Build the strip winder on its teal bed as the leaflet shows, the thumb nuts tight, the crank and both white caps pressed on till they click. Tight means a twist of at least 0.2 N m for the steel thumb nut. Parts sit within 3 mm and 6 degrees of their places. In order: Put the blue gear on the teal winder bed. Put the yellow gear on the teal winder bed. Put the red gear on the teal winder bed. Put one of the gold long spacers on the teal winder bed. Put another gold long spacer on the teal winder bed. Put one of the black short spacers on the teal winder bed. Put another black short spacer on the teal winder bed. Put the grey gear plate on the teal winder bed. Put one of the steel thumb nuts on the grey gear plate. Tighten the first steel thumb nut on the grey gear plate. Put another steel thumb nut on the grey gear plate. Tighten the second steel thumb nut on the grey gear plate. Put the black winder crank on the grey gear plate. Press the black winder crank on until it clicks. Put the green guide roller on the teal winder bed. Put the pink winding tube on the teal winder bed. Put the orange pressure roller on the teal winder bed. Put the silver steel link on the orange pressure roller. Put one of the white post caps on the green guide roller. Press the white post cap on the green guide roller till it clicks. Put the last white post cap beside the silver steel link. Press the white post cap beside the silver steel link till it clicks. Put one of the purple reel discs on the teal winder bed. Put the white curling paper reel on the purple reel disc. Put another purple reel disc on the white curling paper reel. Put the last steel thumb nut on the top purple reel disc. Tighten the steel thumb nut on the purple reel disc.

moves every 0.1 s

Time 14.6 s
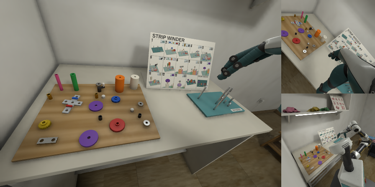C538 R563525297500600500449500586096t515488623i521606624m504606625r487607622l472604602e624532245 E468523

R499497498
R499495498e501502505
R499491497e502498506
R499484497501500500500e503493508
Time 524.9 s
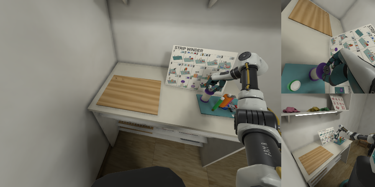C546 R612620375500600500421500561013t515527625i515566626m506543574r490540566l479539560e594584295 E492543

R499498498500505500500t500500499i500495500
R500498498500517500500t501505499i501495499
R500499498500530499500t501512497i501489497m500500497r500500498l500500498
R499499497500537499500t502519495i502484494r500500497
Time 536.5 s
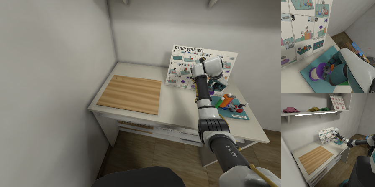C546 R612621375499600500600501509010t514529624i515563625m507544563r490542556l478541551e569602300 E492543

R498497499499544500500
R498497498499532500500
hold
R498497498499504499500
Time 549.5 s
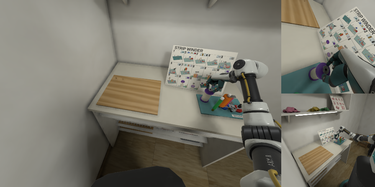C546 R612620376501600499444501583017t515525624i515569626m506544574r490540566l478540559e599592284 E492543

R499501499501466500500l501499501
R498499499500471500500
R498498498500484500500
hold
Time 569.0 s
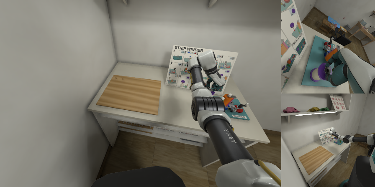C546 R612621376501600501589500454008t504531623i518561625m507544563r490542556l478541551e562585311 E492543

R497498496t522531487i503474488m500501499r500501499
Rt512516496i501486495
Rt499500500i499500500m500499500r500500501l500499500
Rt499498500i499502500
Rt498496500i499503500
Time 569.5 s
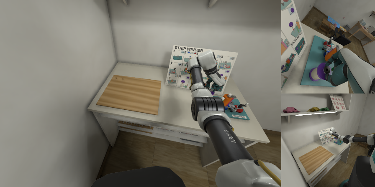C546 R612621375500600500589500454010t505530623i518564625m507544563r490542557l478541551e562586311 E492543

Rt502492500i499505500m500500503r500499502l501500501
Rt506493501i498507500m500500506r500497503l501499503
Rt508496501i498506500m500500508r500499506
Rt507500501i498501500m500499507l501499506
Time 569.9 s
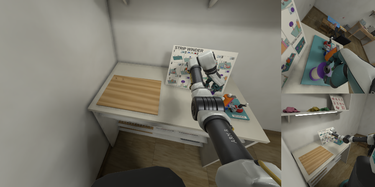C546 R612621375500600500589500454020t509522624i516571625m507544569r490540560l478540554e562585312 E492543

R500491498t505501501i499499500m500500505r500500504
R500478498r500500502
R501467499500494500500i500499500r500500502l500500502
R504464499500485500500m499500501r500500502
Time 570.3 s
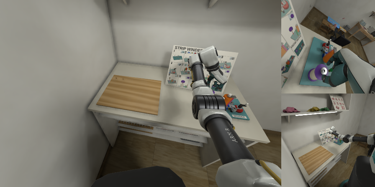C546 R612614376500600500590500456019t514523625i515571625m507544573r490540564l479539558e562584312 E492543

R508470499500475500500t501500500
R510480500500468500500
R511488500500465500500
R511489500500464500500
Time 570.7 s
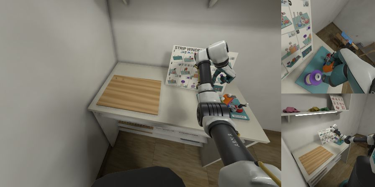C546 R617606376500600500600500497019t515523625i515570625m506543574r490540566l479539559e569591307 E492543

R512489500500464500500
R512489501500464500500
R511489501501464500500
R511488500501463500500
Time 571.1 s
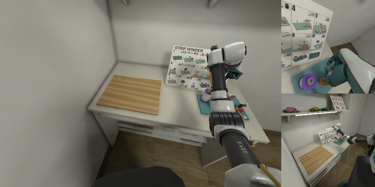C546 R622602377500600500588500547019t515523625i515570625m506543574r490540566l479539559e580595299 E492543

R511488500500463500500
R511489500500464500500
R511489501501465501500
R512489500501464501500
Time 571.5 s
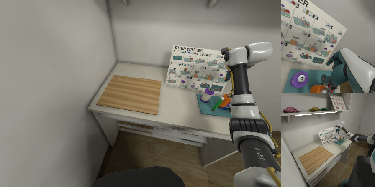C546 R627598378501600499552500585019t515523625i515570625m506543574r490540566l479539559e594591291 E492543

R509490500501472501500
R505494499501486501500
hold
R499498499500500500500
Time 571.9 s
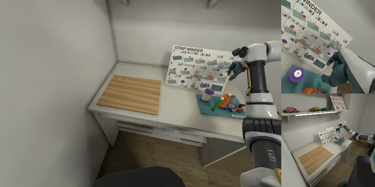C546 R629596378500600500529500596019t515523625i515570625m506543574r490540566l479539559e599587289 E492543

hold
hold
hold
hold
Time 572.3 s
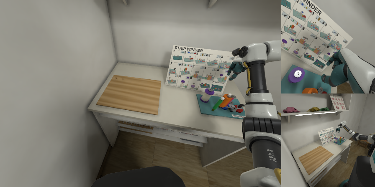C546 R629596378500600500529500596019t515523625i515570625m506543574r490540566l479539559e599587289 E492543

hold
hold
hold
hold
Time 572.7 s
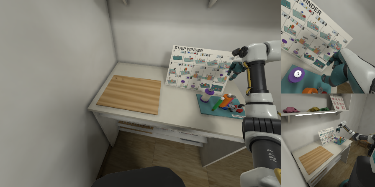C546 R629596378500600500529500596019t515523625i515570625m506543574r490540566l479539559e599587289 E492543

hold
hold
hold
hold
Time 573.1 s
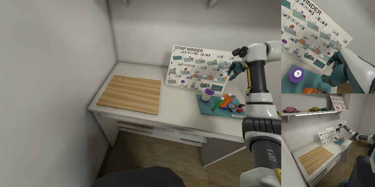C546 R629596378500600500529500596019t515523625i515570625m506543574r490540566l479539559e599587289 E492543

done
